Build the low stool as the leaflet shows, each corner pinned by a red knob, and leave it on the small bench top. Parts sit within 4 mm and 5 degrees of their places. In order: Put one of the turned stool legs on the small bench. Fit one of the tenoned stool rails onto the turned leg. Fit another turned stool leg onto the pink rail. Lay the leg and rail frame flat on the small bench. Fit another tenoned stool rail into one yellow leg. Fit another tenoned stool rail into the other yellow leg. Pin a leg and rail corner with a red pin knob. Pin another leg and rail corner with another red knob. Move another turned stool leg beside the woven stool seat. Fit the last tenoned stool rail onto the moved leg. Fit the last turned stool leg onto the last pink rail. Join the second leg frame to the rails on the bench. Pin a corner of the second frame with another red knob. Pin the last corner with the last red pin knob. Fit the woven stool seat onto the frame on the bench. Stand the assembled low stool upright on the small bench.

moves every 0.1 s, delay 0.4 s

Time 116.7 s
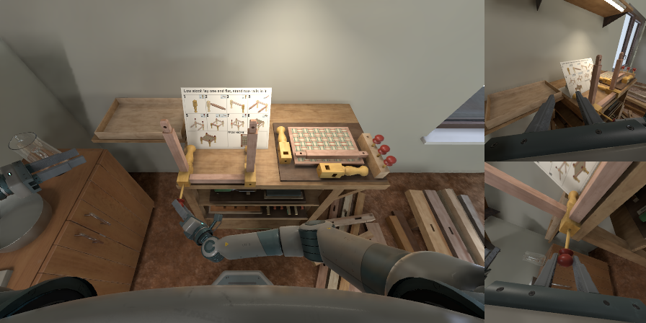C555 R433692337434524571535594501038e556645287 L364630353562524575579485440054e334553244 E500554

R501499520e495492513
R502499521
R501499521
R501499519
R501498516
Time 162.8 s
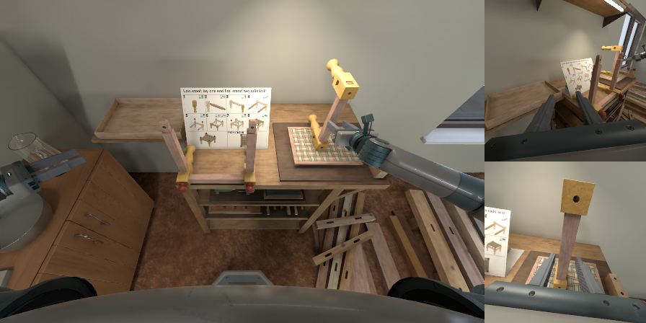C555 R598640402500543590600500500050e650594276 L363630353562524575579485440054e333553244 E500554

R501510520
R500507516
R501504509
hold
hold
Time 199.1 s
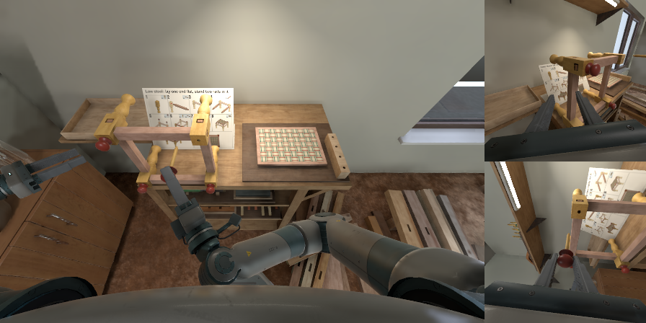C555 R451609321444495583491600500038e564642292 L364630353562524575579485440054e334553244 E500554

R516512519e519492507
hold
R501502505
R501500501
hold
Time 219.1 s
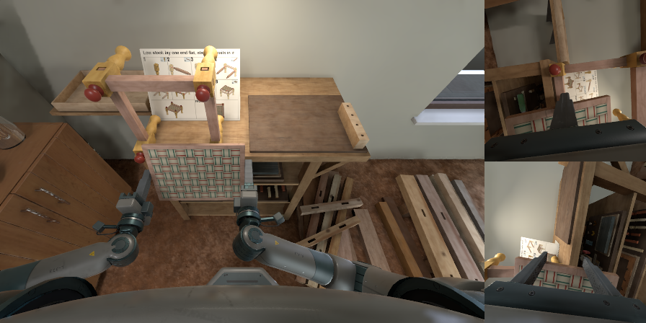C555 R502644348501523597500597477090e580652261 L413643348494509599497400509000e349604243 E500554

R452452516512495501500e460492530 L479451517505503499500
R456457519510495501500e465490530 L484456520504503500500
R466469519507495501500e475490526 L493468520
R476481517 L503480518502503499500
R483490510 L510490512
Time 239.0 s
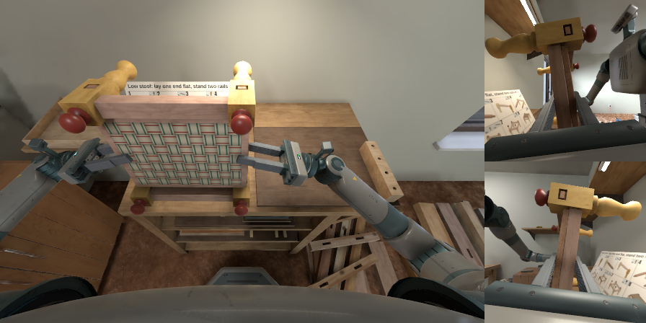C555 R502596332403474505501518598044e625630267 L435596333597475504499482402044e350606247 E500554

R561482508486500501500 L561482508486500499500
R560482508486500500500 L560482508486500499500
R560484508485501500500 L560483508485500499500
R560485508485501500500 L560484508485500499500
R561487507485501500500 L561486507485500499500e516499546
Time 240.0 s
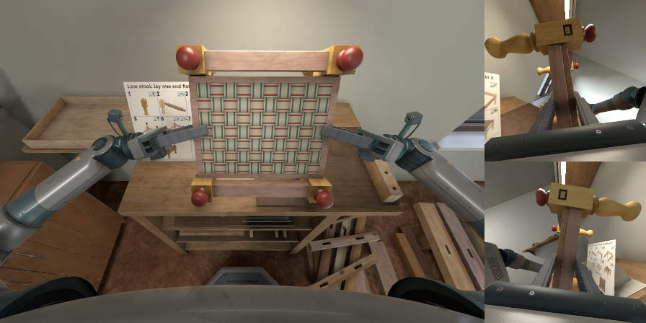C555 R555584340404479516500560580044e653601251 L488584341597480514499440420044e358610273 E500554

R559499513480501500500e513467499 L559499512481500499500e532480561
R557503513480501500500e509473502 L557502514480500499500e536480559
R552509515480501500500 L552508515480500500500
R547514517479501500500 L547514517479501500500
R540521518479501500500 L540521518479501500500
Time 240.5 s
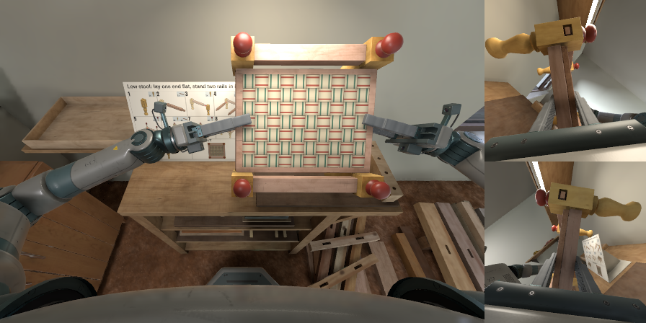C555 R578583345404484521500579561044e660584247 L511583346597485519500421439044e368603297 E500554

R535525519478501500500 L535525519478500500500
R528532521479501500500 L528531520478500500500
R522536522479501500500 L522535521479500500500
R516540522480502500500 L516540521480500500500
R511541520482502500500 L512540519482500500500
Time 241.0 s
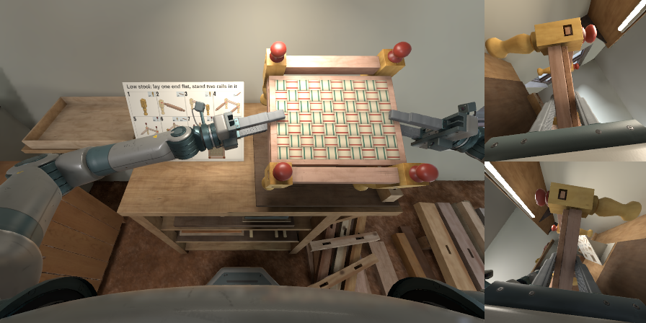C555 R597592352403491525500594533044e661581251 L530591353597492523500406467044e383600313 E500554

R507535515487502500500 L507534513486500500500
R503527509492502500500 L504526508492499500500
R501519504496502500500 L501519503496499500500
R500516500 L500515500
R499514499 L499513498
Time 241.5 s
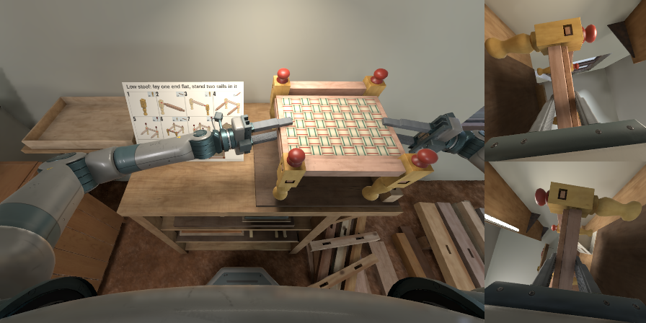C555 R605611361403499526500600503044e656589261 L538610362597499524500400497044e392605316 E500554

R499511499 L499511499
R499506499 L499507498
R499501499 L499501498
hold
hold
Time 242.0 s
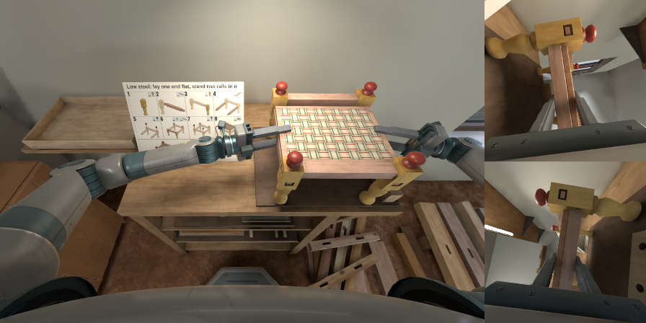C555 R606618362404500526500600500044e653594264 L538618363597500524500400499044e394610314 E500554

hold
hold
hold
hold
hold
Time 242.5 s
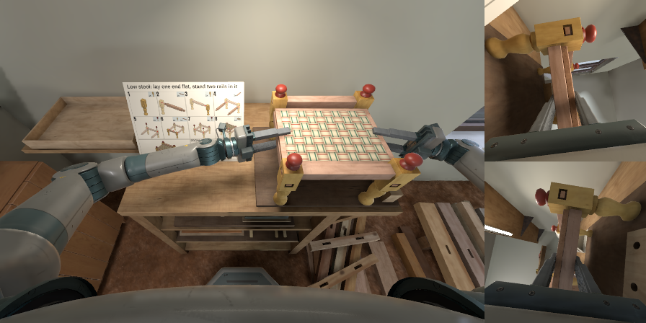C555 R606619363404500526500600500044e653594265 L539619363597500525500400500044e395611313 E500554

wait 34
L499499498500500500500
hold
hold
hold
hold
hold
hold
hold
hold
hold
hold
hold
hold
R498498499500501500522 L499499499500500500522
hold
hold
hold
R503499499 L496499499
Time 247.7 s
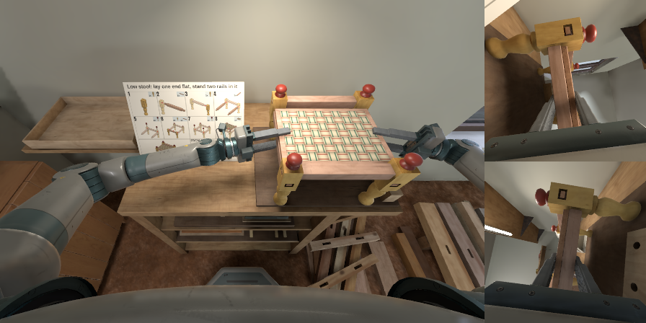C555 R606619363404500526500600500044e653594265 L539619363597500525500400500049e395611314 E500554

R511499496 L487498496
R521498493 L477496493
R529497490 L468496491
R534495487 L464495488
R536490483 L461490484
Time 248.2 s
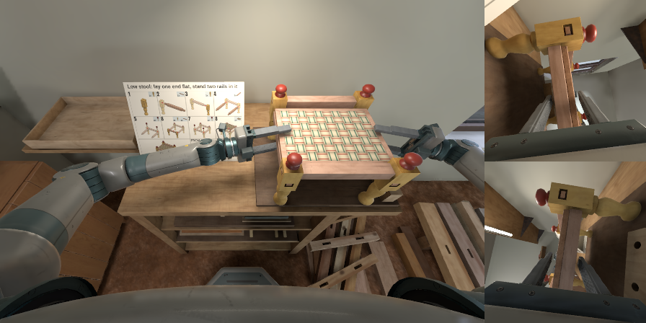C555 R607619363404500527500600500066e653594265 L538619363597500525500400500066e394611313 E500554

R538483479 L460483479
R538477475 L460477475
R535474474 L463475474
R527478478 L471479479
R518484485 L480485485
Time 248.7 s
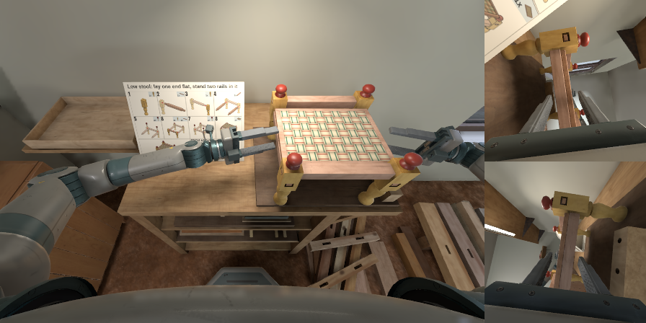C555 R622617358404500527500600500066e655591264 L523616358597500525500400500066e381607306 E500554

L489491492
hold
R500498498
R499498498
hold
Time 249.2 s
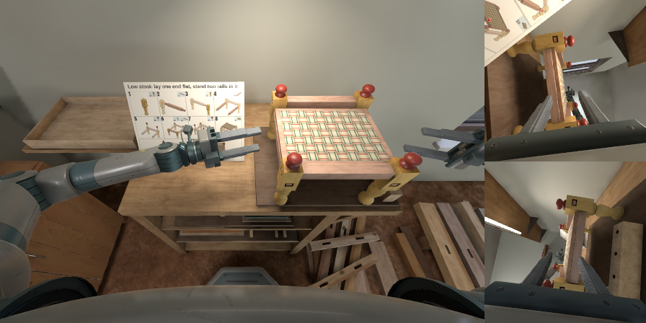C555 R632609351404500527500600500066e659585260 L513609352597500525500400500066e369601301 E500554

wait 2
R498498499
R497498499 L497500499
hold
R497498498
L498499499
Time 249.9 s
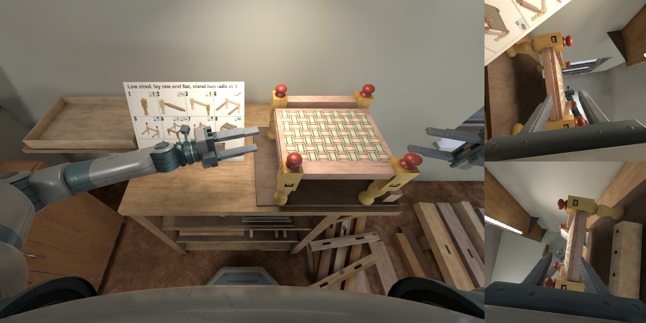C555 R633609350404500527500600500066e659584260 L512608351597500525500400500066e369601300 E500554

hold
R499499499
hold
hold
hold
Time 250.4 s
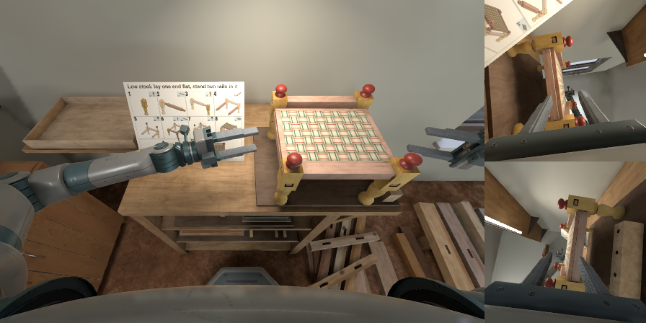C555 R632609350404500527500600500066e659584259 L511608351597500525500400500066e368601300 E500554

hold
hold
hold
hold
hold
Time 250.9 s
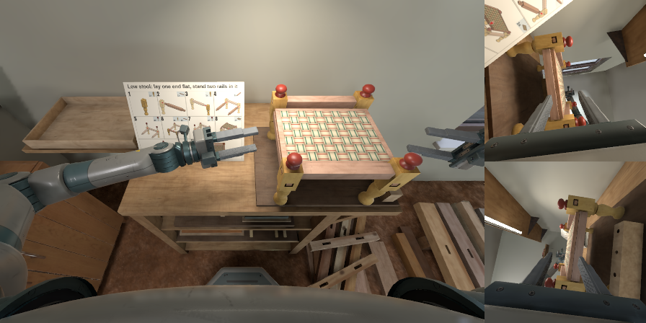C555 R632609350404500527500600500066e659584259 L511608351597500525500400500066e368601300 E500554

hold
hold
hold
hold
hold
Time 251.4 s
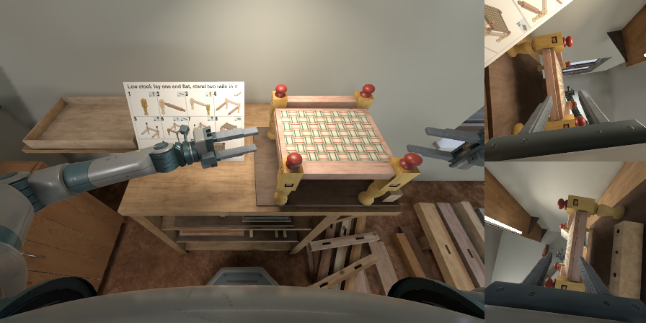C555 R632609350404500527500600500066e659584259 L511608351597500525500400500066e368601300 E500554

done
